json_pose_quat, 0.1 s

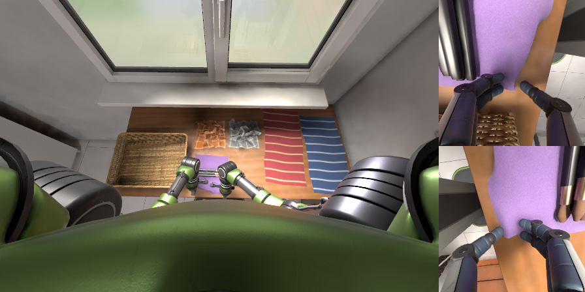R 197 -34 17, 0 0 -100, 100 -7 0, 25, tips 0 -22 146, 12 20 147, -12 20 146. L 222 145 18, -1 0 -100, -100 7 1, 26, tips 0 22 145, 12 -21 147, -12 -21 147. Base. Head 0 69. Camera 87 0 1028, 36 0 -93, 0 -100 0
{"right": {"position": [0.197, -0.034, 0.017], "rotation": [0.001, 0.733, 0.680, 0.001], "gripper": 0.025, "thumb": [0.000, -0.022, 0.146], "index": [0.012, 0.020, 0.147], "middle": [-0.012, 0.020, 0.146]}, "left": {"position": [0.222, 0.145, 0.018], "rotation": [0.004, 0.682, -0.732, -0.002], "gripper": 0.026, "thumb": [0.000, 0.022, 0.145], "index": [0.012, -0.021, 0.147], "middle": [-0.012, -0.021, 0.147]}, "base": [0.000, 0.000, 0.000], "head": [-0.001, 1.200]}

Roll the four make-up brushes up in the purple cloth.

{"right": {"position": [0.197, -0.034, 0.014], "rotation": [0.000, 0.733, 0.680, 0.001], "gripper": 0.027, "index": [0.012, 0.021, 0.147], "middle": [-0.012, 0.021, 0.146]}, "left": {"position": [0.222, 0.145, 0.015], "rotation": [0.004, 0.682, -0.732, -0.003]}}
